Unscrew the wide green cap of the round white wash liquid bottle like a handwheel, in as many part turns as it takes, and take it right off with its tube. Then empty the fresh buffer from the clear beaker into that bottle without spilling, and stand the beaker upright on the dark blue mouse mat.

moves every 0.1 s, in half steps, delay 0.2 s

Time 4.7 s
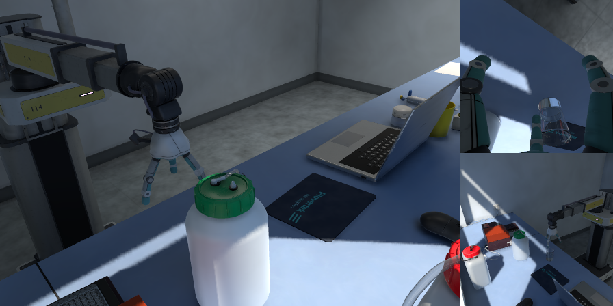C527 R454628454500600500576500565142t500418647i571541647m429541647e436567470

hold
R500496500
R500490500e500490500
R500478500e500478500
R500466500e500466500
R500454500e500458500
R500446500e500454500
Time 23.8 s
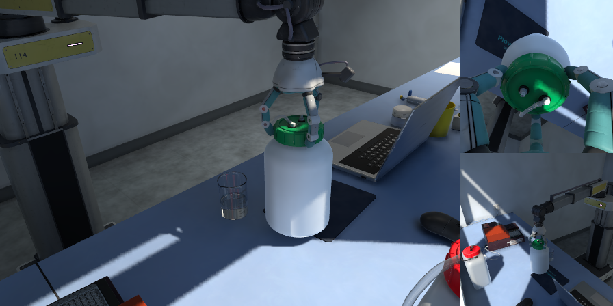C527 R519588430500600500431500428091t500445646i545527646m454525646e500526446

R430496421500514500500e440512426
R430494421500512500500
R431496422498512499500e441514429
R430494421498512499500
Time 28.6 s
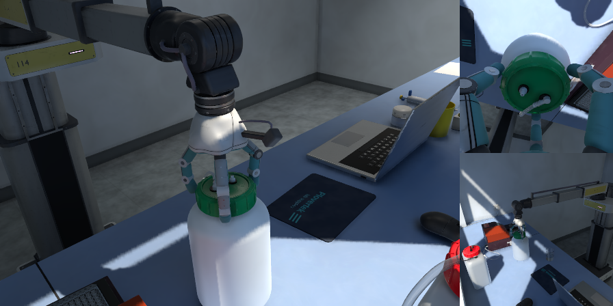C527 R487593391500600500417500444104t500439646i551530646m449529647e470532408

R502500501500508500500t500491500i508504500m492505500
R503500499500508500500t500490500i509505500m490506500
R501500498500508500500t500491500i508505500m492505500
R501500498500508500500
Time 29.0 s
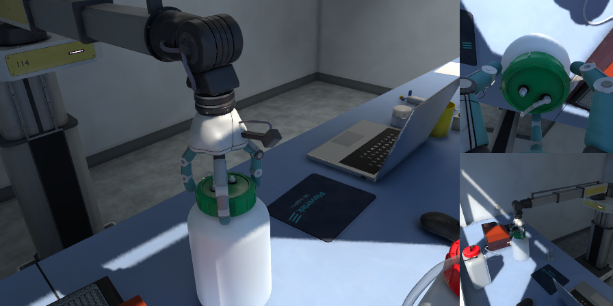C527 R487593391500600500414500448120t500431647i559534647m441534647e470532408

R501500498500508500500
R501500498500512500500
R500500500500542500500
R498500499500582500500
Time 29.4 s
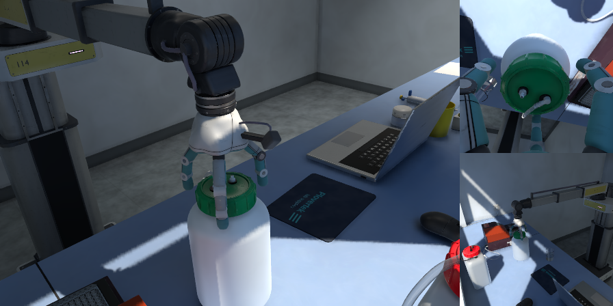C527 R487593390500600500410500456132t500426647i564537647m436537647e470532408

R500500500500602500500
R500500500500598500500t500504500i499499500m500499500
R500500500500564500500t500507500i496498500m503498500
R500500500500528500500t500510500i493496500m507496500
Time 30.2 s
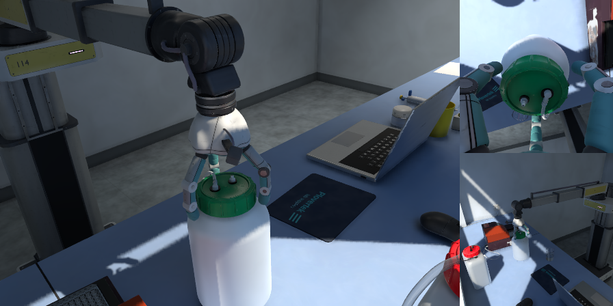C527 R487593390500600500403500526109t500439647i555532647m445532647e470532408

Rt500505500i490494500m510494500
Rt500506500i496497500m504498500
Rt500500501i495497500m505497500
R500500500t500518499i473484494m528484495
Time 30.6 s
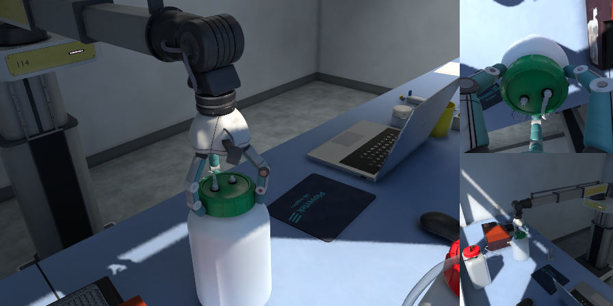C527 R487593390500600500403500525095t500442647i546526647m452528647e470532408

Rt500536493i454474481m547473482
Rt500545488i447470472m555468473
R500500500500482500500
R500498500500460500500
R500498500500430500500i448469473
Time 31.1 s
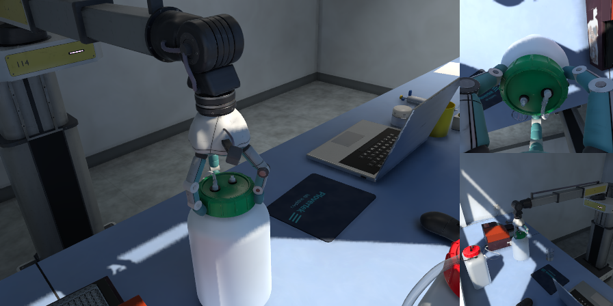C527 R487593390500600500402500521090t500444646i543526646m454527646e470532408

R499500502499406502500
R499500502497392501500
R499500502500388500500
R496500503500388500500
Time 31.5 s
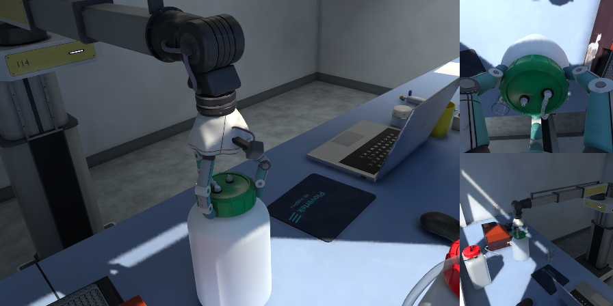C527 R487593390500600500404500473090t500444646i544526646m454527646e471532408

R496500503499388502500
R496500503499388502500
R496500503499388502500
R495500502500388500500
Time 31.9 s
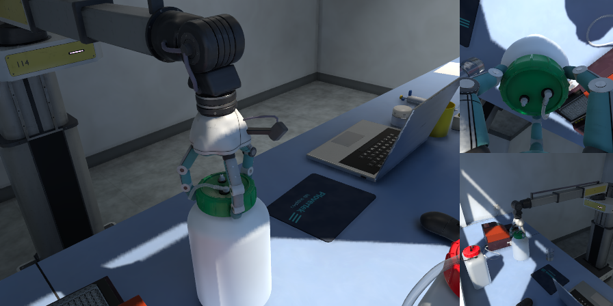C527 R488593390500600500451500413090t500444646i544526646m455527646e471532408

R495500502499388502500
R494500499499388502500
R494500499497386501500
R495500497500386500500m552467474
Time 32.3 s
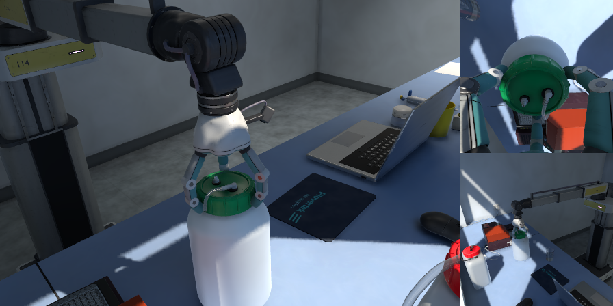C527 R488593391500600500526500403090t500445646i544526646m455527646e471532408

R493500496500388500500
R492500494499388502500
R492500494497388501500
R495502493498388499500
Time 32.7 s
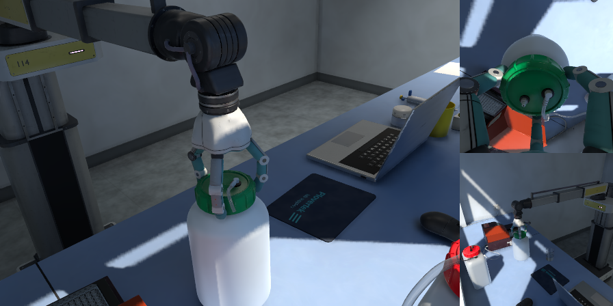C527 R488593391500600501591500459090t500444646i544526646m455527646e471532408

R499502497500388500500
R502502496500388500500
R502502496498388499500
R501502494498388499500
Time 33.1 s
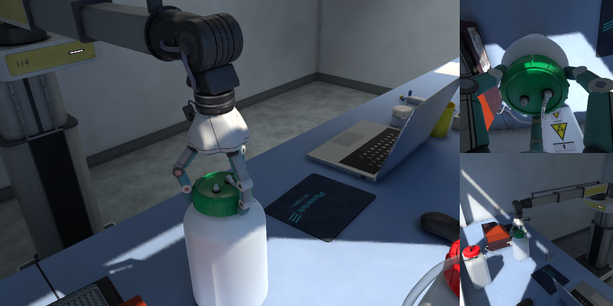C527 R487593391500600501594500535090t500444646i544526646m454527646e470532408

R503502495498386499500
R504502493500386500500
R504502493498388499500
R505504494498388499500
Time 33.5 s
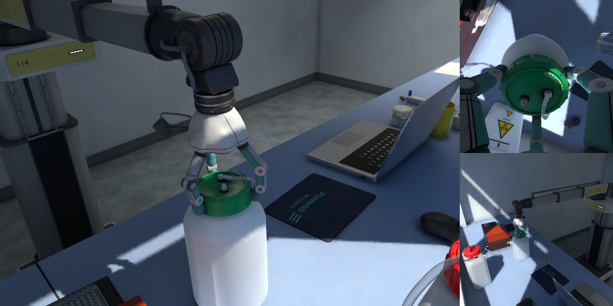C527 R486593391500600500551500586090t500444646i544526646m454527646e470532408

R507504495498388499500
R507504495500404500500
R509504495500428500500
R508504497500458500500
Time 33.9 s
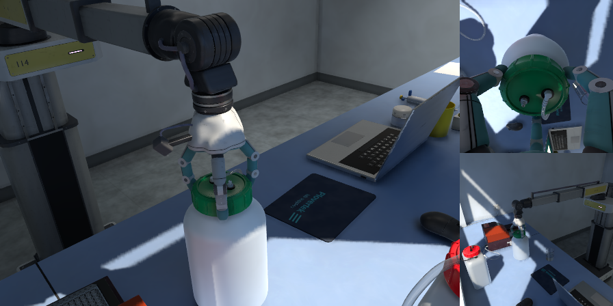C527 R486593390500600500470500595090t500445646i544526646m454527646e470532408

R508504497498482499500m553469474
hold
hold
R510502498
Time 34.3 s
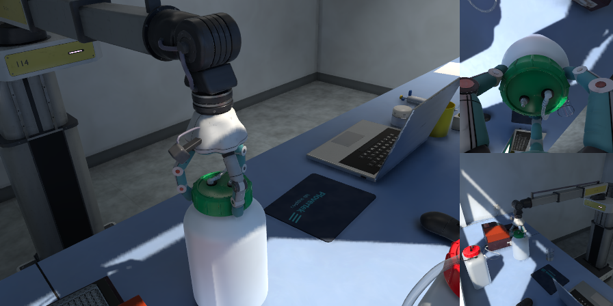C527 R486593390500600500453500588090t500445646i544526646m454527646e470532408

R510498498
R510494498
R507494499
hold
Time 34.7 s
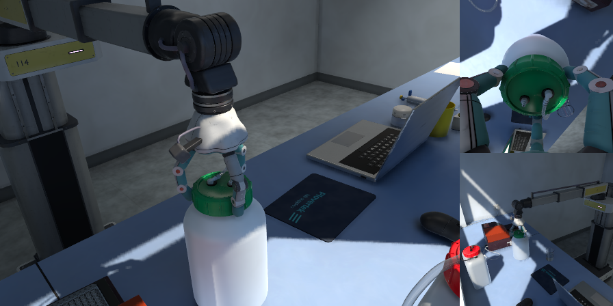C527 R486592390500600500452500588090t500445646i544526646m455528646e470531408

R504498500
hold
R504500500500500500500
hold
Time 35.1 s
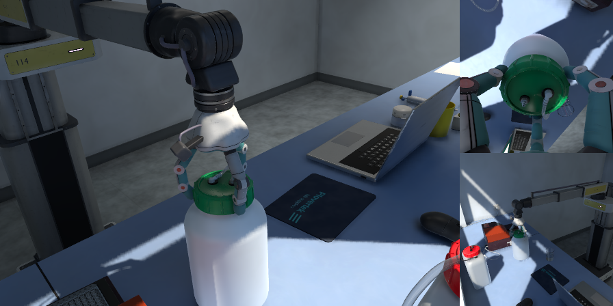C527 R487592390500600500452500588090t500445646i544526646m455528646e470530408

R503500499
R503490499e501490498
R503474499e501474498
R503456499e500460500
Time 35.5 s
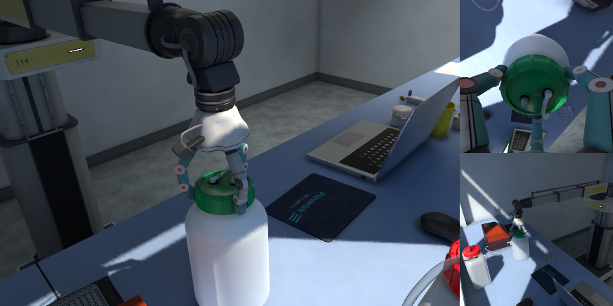C527 R487592390500600500452500588090t500445646i544526646m455528646e470530408

R502446501e500452500
R500440500e500452500
R500442500e498452499
R500448500e498452499
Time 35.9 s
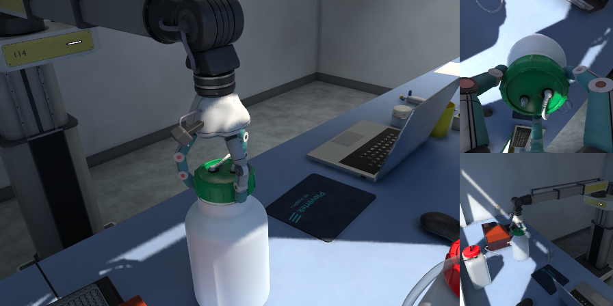C527 R487584390500600500452500588090t500445646i544526646m455527646e471521408

R500462500e498464499
hold
Ri447470473m552467474
R500504500
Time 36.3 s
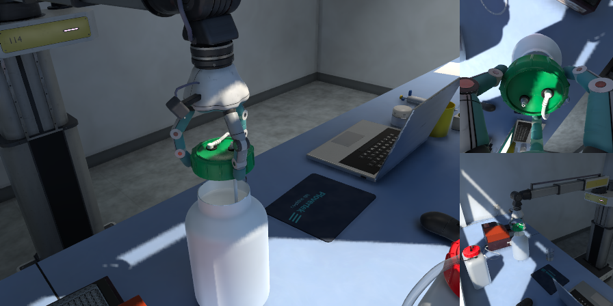C527 R487575390500600500452500588090t500445646i544526646m455527646e471513408

hold
hold
R497498505495500496500
R493498510490500493500
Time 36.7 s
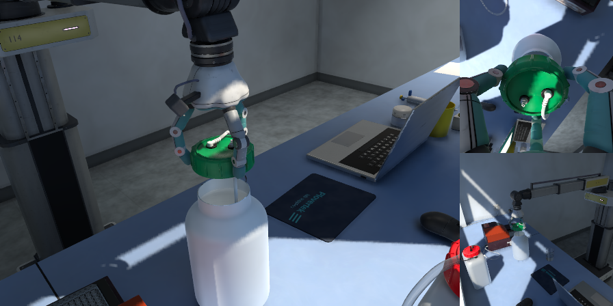C527 R487575390500600500452500588090t500444646i544526646m454527646e471514408

R482496518485500490500
R472496524478500489500
R465492530475500488500
R464488533476500486500
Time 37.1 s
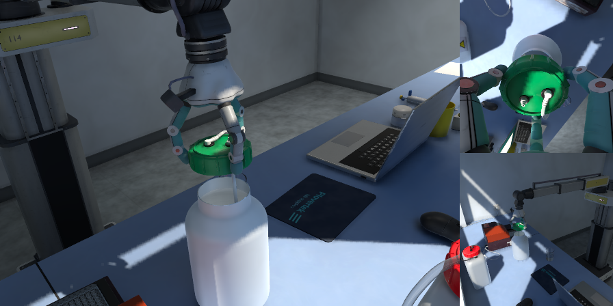C527 R484575393506599490453512587090t500444646i544526646m454527646e464514417

R470486534476500486500
R474484534476500486500
R478482536476500486500
R479478539476500486500
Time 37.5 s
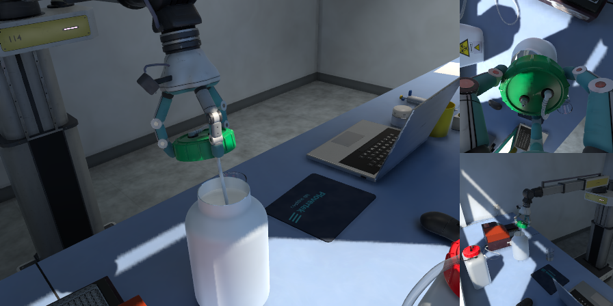C527 R478572399515595473455531584090t500444646i544526646m454527646e452514433

R479476539476500486500
R478474540476500486500
R474472543475500488500m553469474
R472468549475500488500
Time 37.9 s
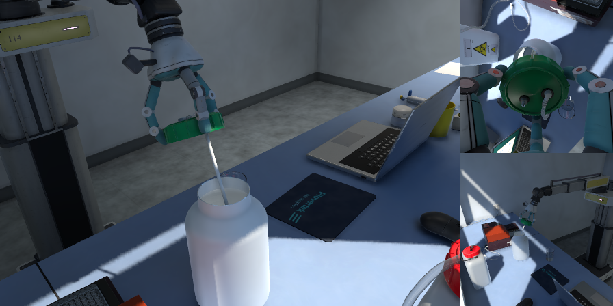C527 R474568405524588460458547578090t500444646i544526646m454527646e442514450

R468466556474500485500
R465464563476500486500
R462462568476500486500
R464458565476500486500
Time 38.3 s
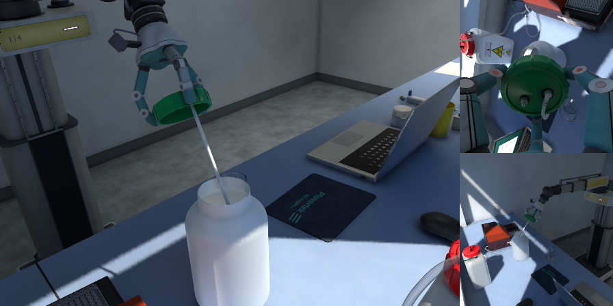C527 R468560417532576443464565567090t500445646i544526646m454527646e430514469

R476454540474500485500
R490448506470500483500
R495440473469498482500
R485434457465498481500
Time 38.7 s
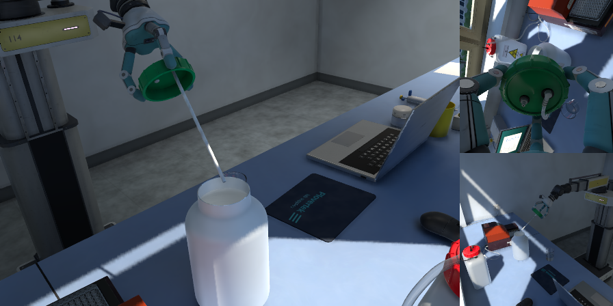C527 R463551425540560431472580553090t500445646i544526646m454527646e420514484

R462430450464498482500
R442432454468498484500
R421440457473498487500
R412452466478496489500
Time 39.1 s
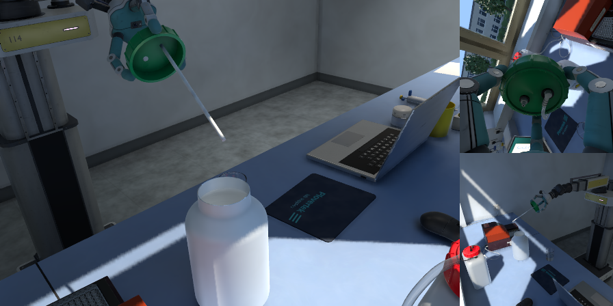C527 R457537415547537420482593532090t500445646i544526646m454527646e411514482

R418468476486496493500
R438482485
R466492492
hold
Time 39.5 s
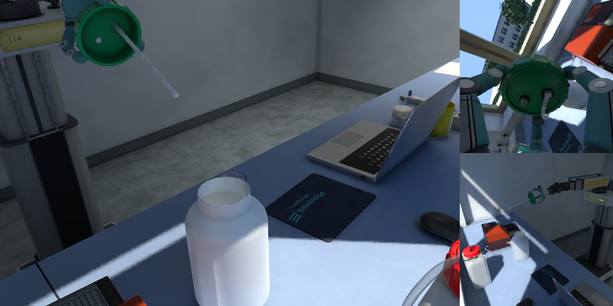C527 R441530410551526418487597522090t500445646i544526646m454527646e395514480

hold
hold
R500502500
R500506500e502508501
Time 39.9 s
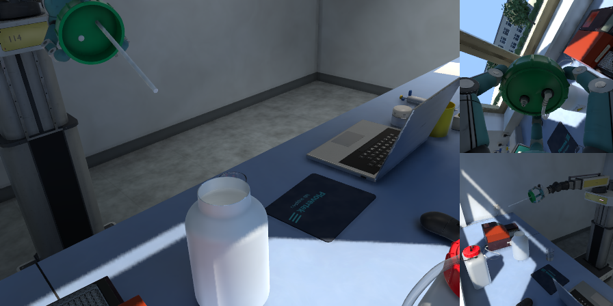C527 R440529409551526418487597522090t500445646i544526646m454527646e394514479

R500512500e499516502
R500520500498500499500e499524502
R500528500e499530502
R500534500e500536500
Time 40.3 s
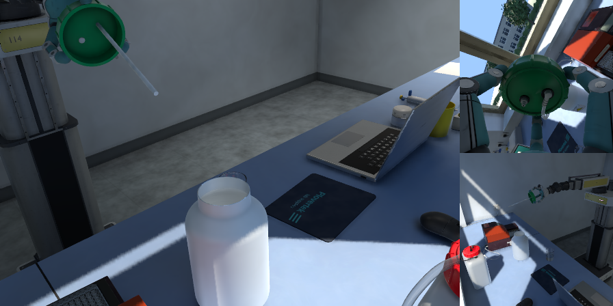C527 R440531409551526418487597522090t500445646i544526646m454527646e394516480

R500540500e500540500
R500546500e500544500
R500554500e500548500
R500560500e501548498
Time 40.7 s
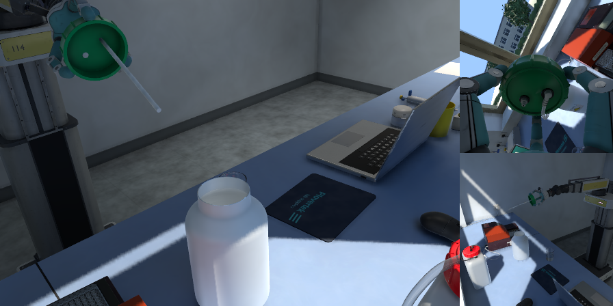C527 R440538409551525417487597521090t500445646i544526646m454527646e394524480

R500558500e501548498
R500556500e500548500
R500554500e500548500
R500554500e500548500
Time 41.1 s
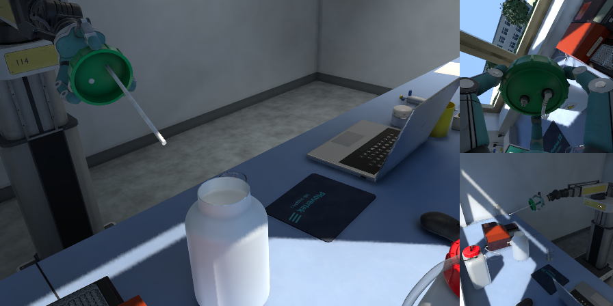C527 R440551409550527418486596523090t500445646i544526646m454527646e394534479

R500554500e500548500
R499552502e500548500
R499552502e500548500
R500552500e500548500
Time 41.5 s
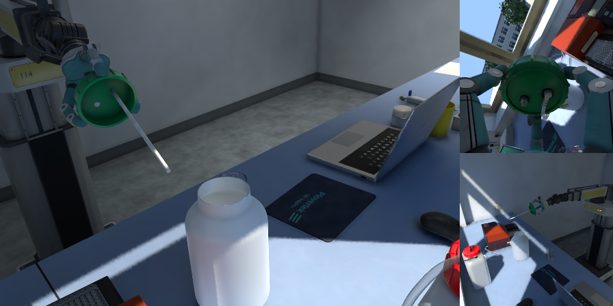C527 R440559409550527418486596523090t500445646i544526646m454527646e394544479

R500552500e501548498
R500554500e501548498
R500554500e500548500
R500554500e501548498
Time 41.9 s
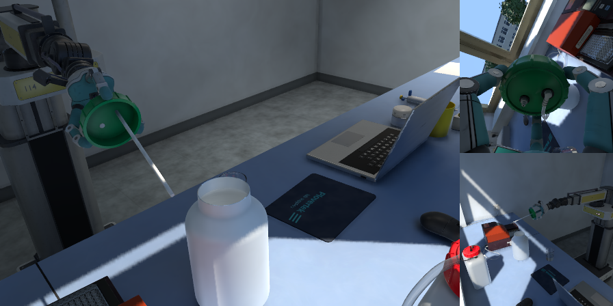C527 R440569409550527418486596523090t500445646i544526646m454527646e394554480

R500554500e501548498
R498552499e500548500
R500552500496500498500e500548500
R500554500e500548500
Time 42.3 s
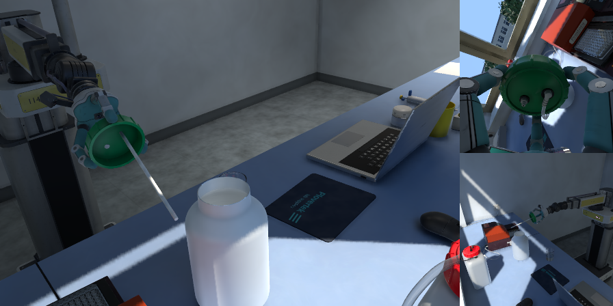C527 R440579410550527418486596523090t500445646i544526646m454527646e394564479

R500554500e500548500
R500554500e500548500
R500552500e500548500
R500552500e500548500
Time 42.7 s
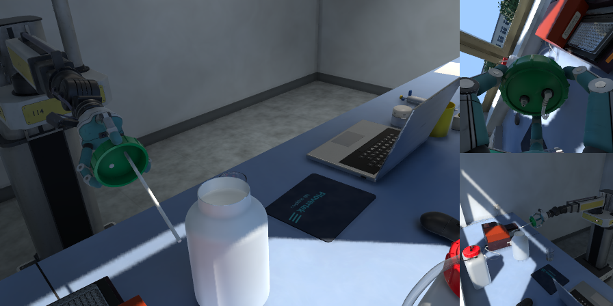C527 R440591409550527418486596523090t500445646i544526646m454527646e394574479

R500552500e500548500
R500554500e500548500
R500552500e500548500
R500552500e500548500
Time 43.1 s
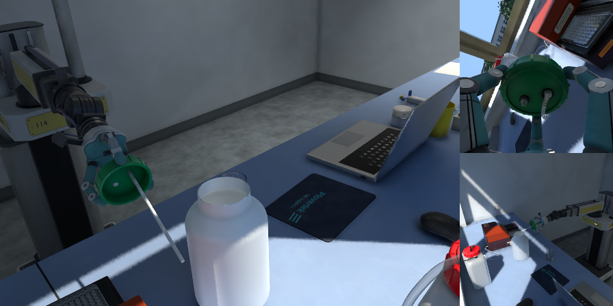C527 R440601409550527418486596523090t500445646i544526646m454527646e394584479

R500552500e500548500
R500554500e500548500
R500552500e500548500
R500552500e500548500
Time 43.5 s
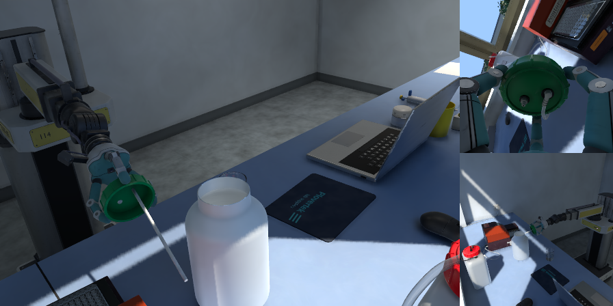C527 R440609409550527418486596523090t500445646i544526646m454527646e394594479

R500552500e500548500
R500552500e500548500
R500548500e500548500
R500542500e499548502
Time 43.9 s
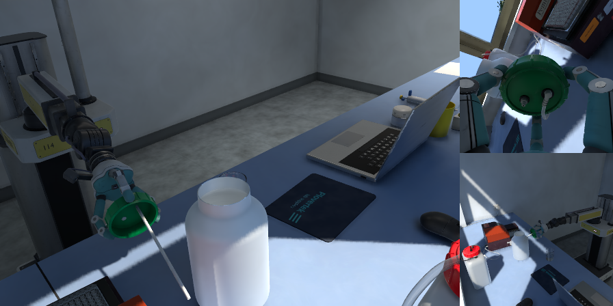C527 R440621409550527418486596523090t500445646i544526646m454527646e394604479

R500534500e499540502
R500526500e499530502
R500518500e500518500
R500510500e500510500
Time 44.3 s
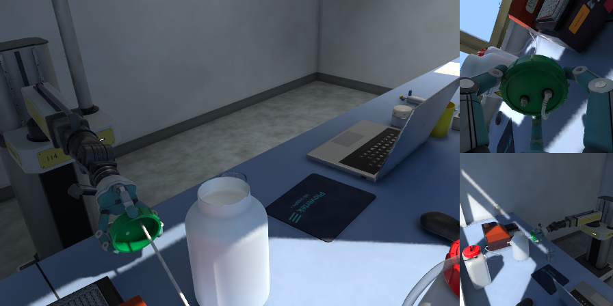C527 R440627409551525418487597521090t500445646i544526646m454527646e394612480

R500504500i448469473
hold
hold
R498502499
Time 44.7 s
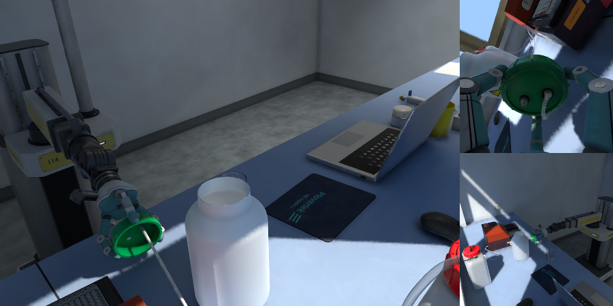C527 R440629409551525418487597522090t500445646i544526646m455527646e394614480

R498514499e500514500
R500528500e499530502
R502540501e501542503
R500536500e500538500
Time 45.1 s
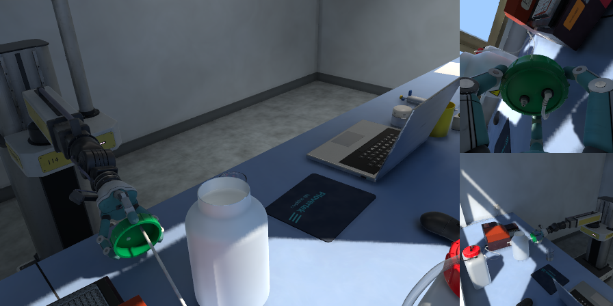C527 R440632409551525418487597522090t500445646i544526646m455527646e394616479

R500524500e500524500
hold
R499500502
hold
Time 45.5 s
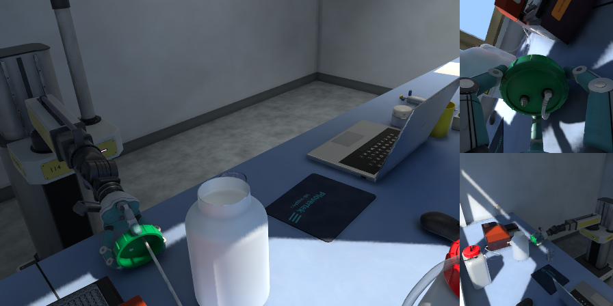C527 R440637409551525418487597521090t500445646i544526646m455527646e394622480

hold
hold
hold
R500502500
